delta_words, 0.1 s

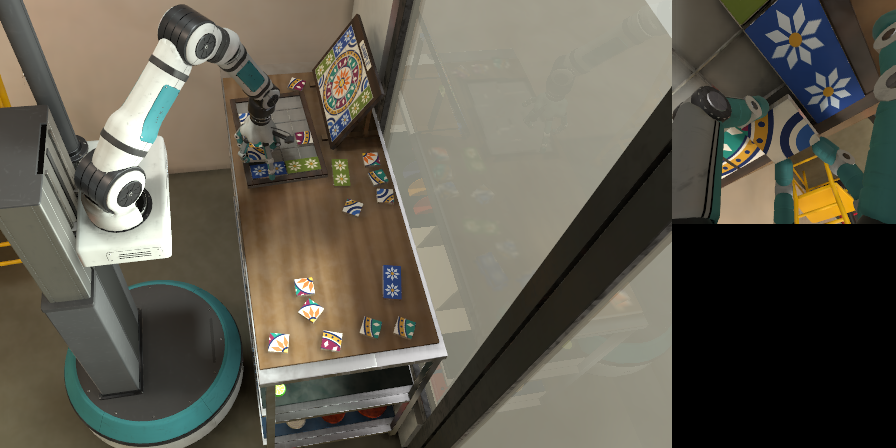R -117 1482 1217, -11 99 -2, -97 -11 -24, 54, tips 0 -35 147, 99 -32 139, 21 28 146, -21 28 146, -99 -32 139. Base. Camera 1539, 7 83 55, 100 -9 0

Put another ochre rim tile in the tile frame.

R down 10 tipnear 1 ccw 1 close 15t500505499i500500500m500498500r500498500l500500500 B500500500
